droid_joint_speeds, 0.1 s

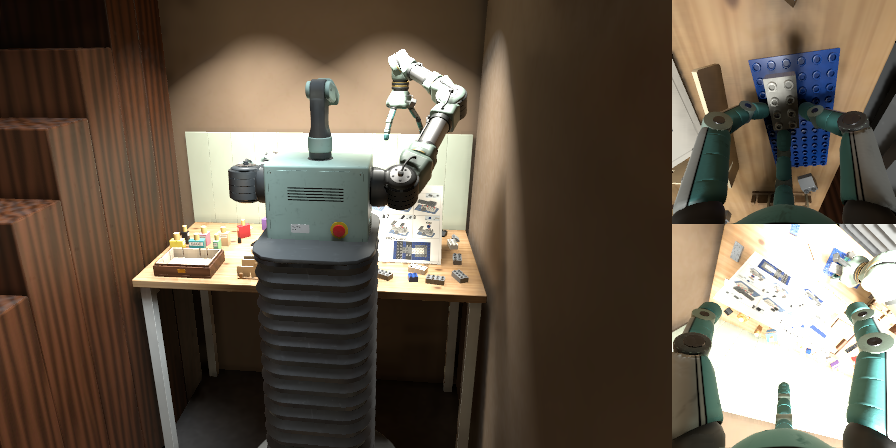R joints 126 28 -97 70 -119 142 79, 525 -203 481, 0 0 -100, 0 100 0, 142, tips 0 -82 147, 71 41 147, -71 41 147. L joints 86 6 -115 113 -128 81 -60, 346 -23 33, 0 0 -100, -85 -53 0, 35, tips 0 28 147, 24 -14 146, -19 -11 144. Torso joints 414. Base. Camera -1328 -227 810, 93 13 -34, 13 -99 -1

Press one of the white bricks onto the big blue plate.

[0.00, 0.00, 0.00, 0.00, 0.00, 0.00, 0.00, 0.00, 0.000, 0.000, 0.000, 0.000, 0.000, 0.000, 0.000, 0.000, 0.000, 0.11, 0.02, 0.07, 0.07, 0.09, 0.05, -0.02, 0.74, 0.000, 0.000, 0.000, 0.000, 0.000, 0.000, -0.014, -0.003, 0.010, 0.000, 0.000, 0.000, 0.00]
